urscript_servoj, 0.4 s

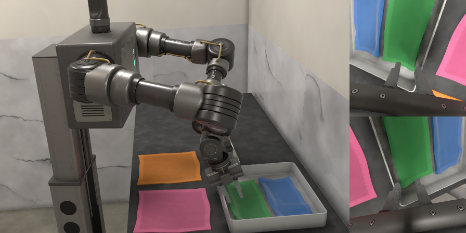R joints 87 23 -123 116 -56 -36 79, 473 -168 93, 33 5 -94, 93 14 34, 32. L joints 84 -8 -118 101 -73 -28 119, 447 5 92, 33 5 -94, -93 -14 -33, 32. Torso joints 836. Base. Camera 424 -1336 855, -10 92 -38, 99 9 -5
servoj([1.5151, 0.3994, -2.1481, 2.0195, -0.9730, -0.6336, 1.3715]) # right
rq_move(182) # right
servoj([1.4702, -0.1365, -2.0609, 1.7544, -1.2803, -0.4864, 2.0783]) # left
rq_move(181) # left
set_torso([0.836])
set_base([0.000, 0.000, 0.0000])

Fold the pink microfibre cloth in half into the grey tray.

servoj([1.6049, 0.3943, -2.1104, 2.0444, -1.0504, -0.4489, 1.4313]) # right
rq_move(168) # right
servoj([1.5843, -0.1120, -2.0474, 1.8060, -1.2129, -0.3153, 2.0664]) # left
rq_move(168) # left
set_torso([0.833])
set_base([0.000, 0.000, -0.0005])
